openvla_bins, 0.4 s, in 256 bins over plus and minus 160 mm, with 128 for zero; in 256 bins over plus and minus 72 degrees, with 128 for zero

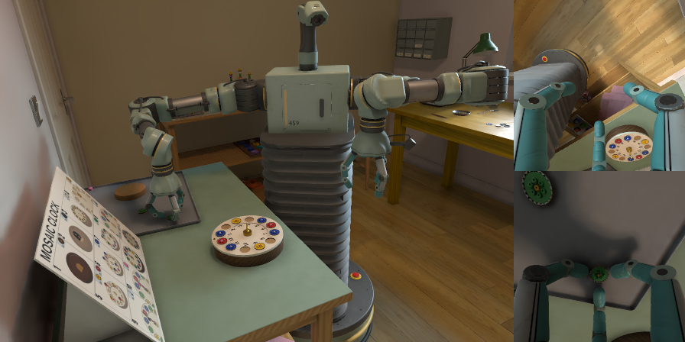R -268 143 1135, 7 92 39, 100 -9 4, 36, tips 0 -26 133, 22 13 133, -22 13 133. L 293 35 950, 6 92 39, 24 37 -90, 80, tips 0 48 147, 42 -24 147, -41 -24 146. Base. Camera 1368, -6 -92 -39

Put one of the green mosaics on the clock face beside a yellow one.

128 131 129 128 128 128 64 128 128 128 128 128 128 128 128 128 128 128 128 128 128 128 143 128 128 128 128 128 128 128 128 128 128 128 128
